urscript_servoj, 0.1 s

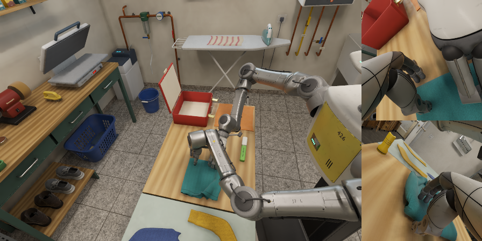R joints 46 70 -87 120 -4 -8 55, 510 -143 31, 25 26 -93, 33 89 33, 51, tips 13 17 134, 25 84 135, 7 85 135, -11 86 132. L joints 65 5 -63 75 60 -72 -19, 620 -175 32, 15 25 -96, 2 97 25, 51, tips 13 -17 134, 25 -84 135, 7 -84 135, -11 -85 131. Torso joints 711. Base. Camera 592 481 934, 9 -73 -67, -99 -3 -10
servoj([0.8090, 1.2173, -1.5248, 2.0959, -0.0734, -0.1325, 0.9627]) # right
rq_move(128) # right
set_thumb([0.013, 0.017, 0.134]) # right
set_index([0.025, 0.084, 0.135]) # right
set_middle([0.007, 0.085, 0.135]) # right
set_ring([-0.011, 0.086, 0.132]) # right
servoj([1.1370, 0.0944, -1.0948, 1.3164, 1.0444, -1.2491, -0.3400]) # left
rq_move(129) # left
set_thumb([0.013, -0.017, 0.134]) # left
set_index([0.025, -0.084, 0.135]) # left
set_middle([0.007, -0.084, 0.135]) # left
set_ring([-0.011, -0.085, 0.131]) # left
set_torso([0.711])
set_base([0.000, 0.000, 0.0000])

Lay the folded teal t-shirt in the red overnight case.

servoj([0.7954, 1.2047, -1.5176, 2.0874, -0.0797, -0.1374, 0.9584]) # right
rq_move(130) # right
servoj([1.1272, 0.0974, -1.0987, 1.3180, 1.0381, -1.2408, -0.3433]) # left
rq_move(128) # left
set_middle([0.006, -0.084, 0.135]) # left
set_base([0.000, 0.000, 0.0005])
